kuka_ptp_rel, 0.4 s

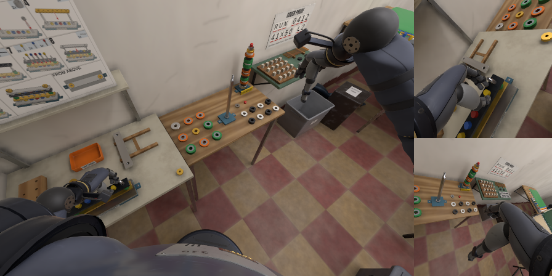R joints 66 38 -46 103 -133 97 -136, 600 -197 1188, 0 0 -100, 100 0 0, 96, tips 15 -12 123, 21 106 124, 4 106 125, -13 107 122, -28 104 102. L joints -46 17 32 132 32 -56 2, 266 403 901, 1 0 -100, -98 -20 -1, 20, tips 15 -29 125, 24 -64 125, 6 -65 126, -10 -40 65, -22 -40 58. Torso joints 819. Base. Camera 121 13 1520, 57 10 -82, 18 -98 0

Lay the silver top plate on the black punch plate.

L: PTP_REL {A1 5.28, A2 13.73, A3 -0.29, A4 -5.07, A5 12.12, A6 -2.31, A7 -5.50}
L: GRIP(46.6)
L: SET_thumb({thumb_x -0.1, thumb_y 13.1, thumb_z 0.0})
L: SET_index({index_x 0.0, index_y -14.6, index_z -0.1})
L: SET_middle({middle_x 0.0, middle_y -12.9, middle_z -0.1})
